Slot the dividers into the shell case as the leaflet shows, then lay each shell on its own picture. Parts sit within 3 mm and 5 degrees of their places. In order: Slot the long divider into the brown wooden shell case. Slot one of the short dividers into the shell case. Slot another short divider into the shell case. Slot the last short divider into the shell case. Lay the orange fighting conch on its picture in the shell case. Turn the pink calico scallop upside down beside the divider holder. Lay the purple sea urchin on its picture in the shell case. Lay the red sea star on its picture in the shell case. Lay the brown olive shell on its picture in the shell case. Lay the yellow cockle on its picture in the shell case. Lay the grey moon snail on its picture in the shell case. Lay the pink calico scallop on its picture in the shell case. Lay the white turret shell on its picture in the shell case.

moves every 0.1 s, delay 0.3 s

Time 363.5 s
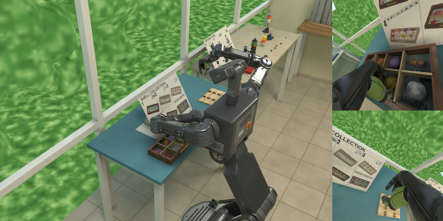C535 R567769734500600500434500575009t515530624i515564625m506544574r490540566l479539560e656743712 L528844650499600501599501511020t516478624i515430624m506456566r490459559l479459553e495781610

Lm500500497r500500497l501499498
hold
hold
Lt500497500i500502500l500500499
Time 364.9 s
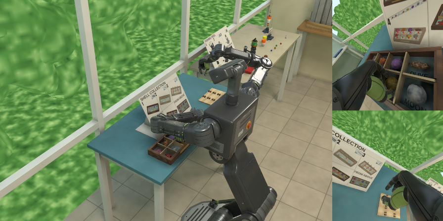C535 R567769734500600500434500575009t515530624i515564625m506544574r490540566l479539560e656744712 L528844650500600500598500521021t515479624i515429625m506456567r490459560l479460555e495781610

L500502498r500500502
Lt500501500r500500502
Ll501500501
L500500499t500500501
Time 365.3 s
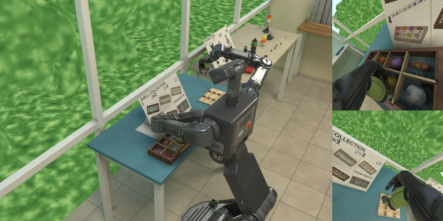C535 R567768734500600500434500575009t515530624i515564625m506544574r490540566l479539560e656744712 L528845650500600500597500522023t515480624i515427625m506457573r490459563l478460557e495781611

Li500500501
Lt500495501i500499501m500500501r500501501l500501501
Lt500498500
Lt500494499i500504499
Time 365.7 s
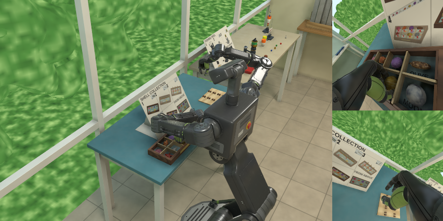C535 R567768734500600500434500575009t515530624i515564625m506544574r490540566l479539560e656744712 L528845650500600500597500522024t515481624i515427625m506457573r490459565l479460559e495781611

Lt500493498i500507498m500500497r500500497l500500497
Ll501500497
Lt501492499i501508499m500500497r500500497
Lm500500497r500500497l501499497
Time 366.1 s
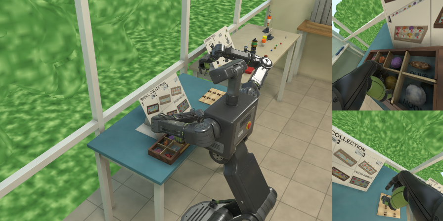C535 R567769734500600500434500575009t515530624i515564625m506544574r490540566l479539560e656744712 L528845650500600500597500522022t515479625i515427625m506457574r490460566l479461559e496781611

Lm500500497
Lm500500497r500500497
Lm500500497r500499497l500499498
hold
